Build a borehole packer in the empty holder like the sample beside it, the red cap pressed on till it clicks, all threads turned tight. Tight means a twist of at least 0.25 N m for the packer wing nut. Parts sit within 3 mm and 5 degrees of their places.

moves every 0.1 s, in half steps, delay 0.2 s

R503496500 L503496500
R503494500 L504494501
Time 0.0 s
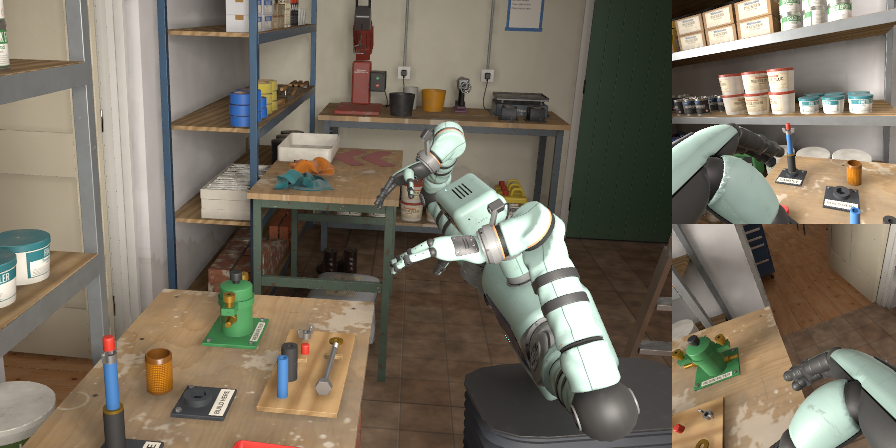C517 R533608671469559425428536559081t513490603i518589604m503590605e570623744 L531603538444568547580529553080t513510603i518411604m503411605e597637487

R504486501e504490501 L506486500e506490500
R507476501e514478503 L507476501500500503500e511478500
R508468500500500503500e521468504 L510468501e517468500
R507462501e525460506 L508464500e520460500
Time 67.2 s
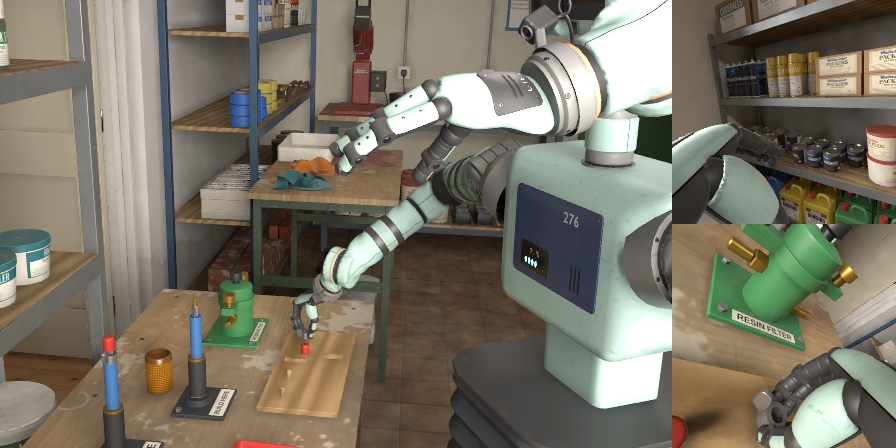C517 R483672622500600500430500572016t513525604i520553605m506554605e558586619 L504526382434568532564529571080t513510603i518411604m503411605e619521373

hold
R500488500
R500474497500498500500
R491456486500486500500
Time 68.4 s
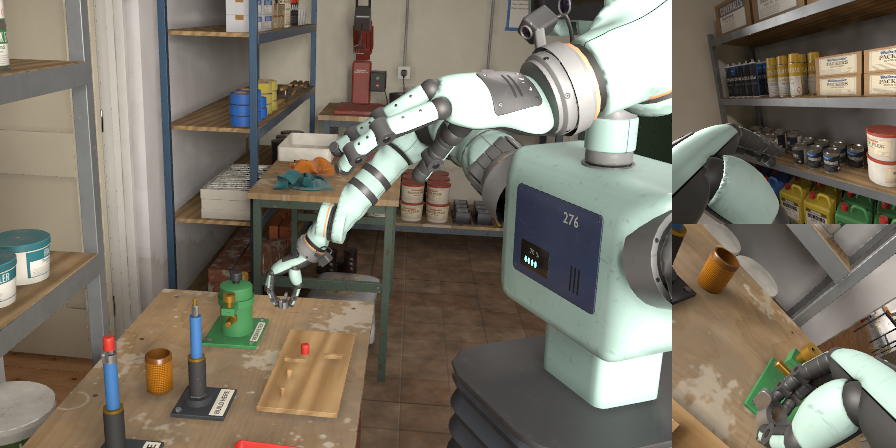C517 R471646605500600501401500512015t513525604i520553605m506553605e547555619 L504526382434568532564529571080t513510603i518411604m503411605e619521373

R476462462500458500500
R474462466501460501500
R477464466500460500500
R479466465499460501500
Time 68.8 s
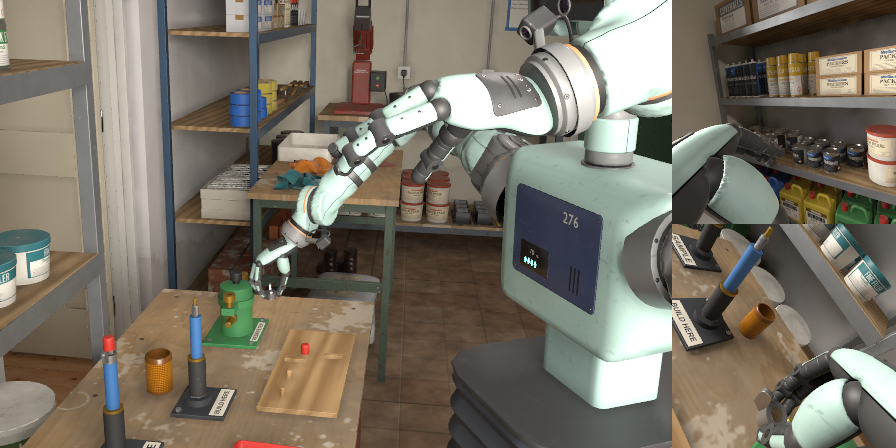C517 R465638596501600501402501478015t513525604i520553605m506553605e540545615 L503526382434568532564529571080t513510603i518411604m503411605e619522373

R479470462497458500500
R480468463497460500500e479496493
R479464468499462501500e501538513
R477466463500458500500e506582523
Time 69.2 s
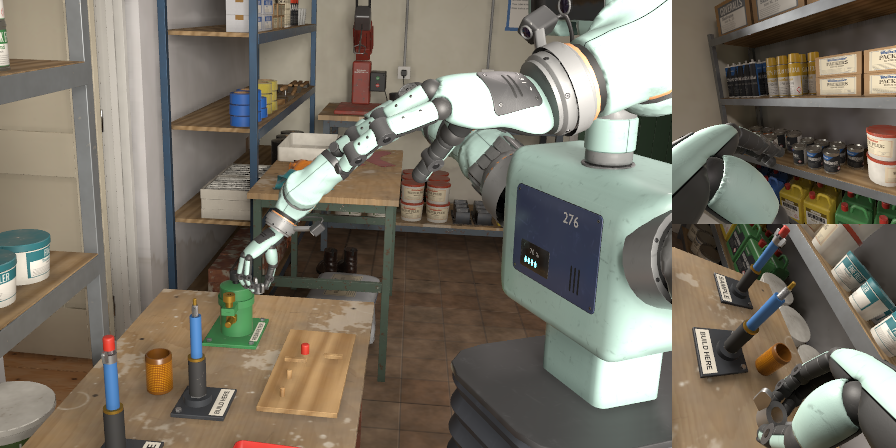C517 R459632588500600500414500449015t513525604i520553605m506553605e536545613 L504526382434568532564529571080t513510603i518411604m503411605e619522373

R467464451500446500500e482602510
R459456439500432500500
R456456434500428500500
R455460432500428500500
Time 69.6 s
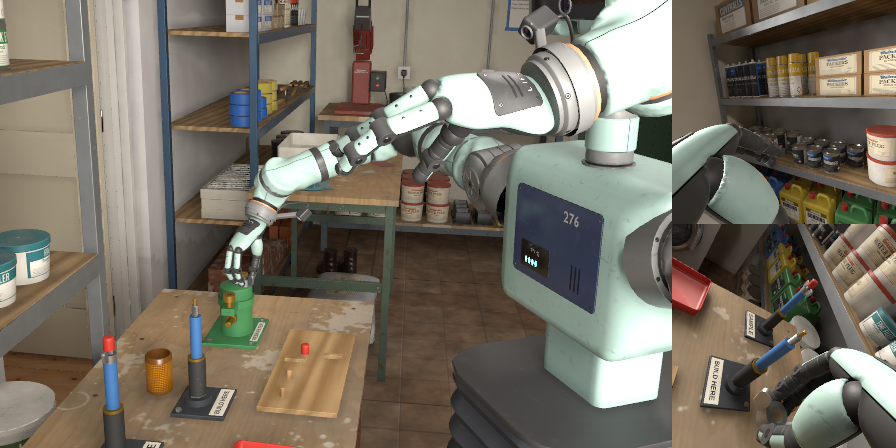C517 R453625579500600500438500421015t513525604i520553605m506553604e535559616 L504526382434568532564529571080t513510603i518411604m503411605e619521373

R455462432500426503500
R457466435500426503500
R462474436501430501500
R465484442501436501500
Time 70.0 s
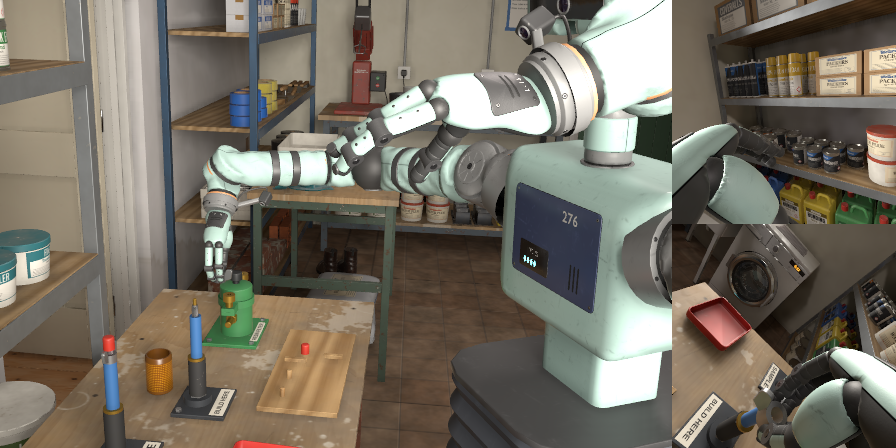C517 R443618565500600500490500401015t513525604i520553605m506553604e516575605 L503526382434568531564529571080t513510603i518411604m503411605e619521373

R473498456501450501500
R484510473501468501500
R494516489501486501500
R501514499t501509498i500494499m499496499
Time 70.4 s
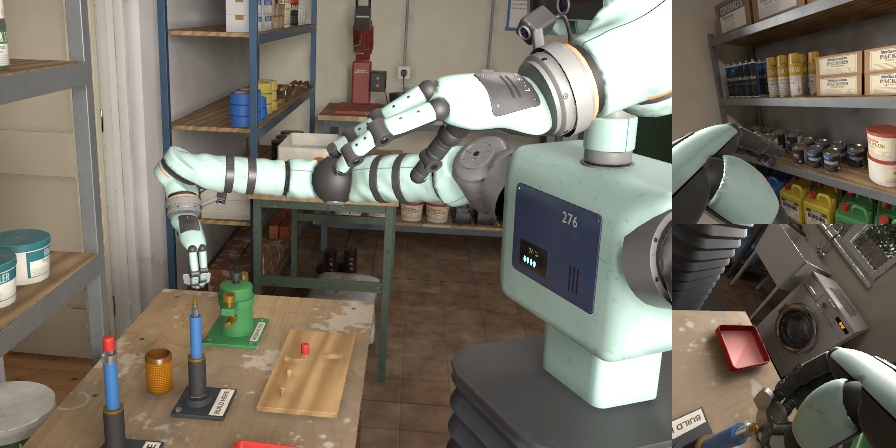C517 R435617554500600500532500405015t513525604i520553605m506553604e497577585 L503526381434568532564529571080t513510603i518411604m503411605e619521373

Rt500507498i500496499m499497499
R504500501500500500500
hold
hold
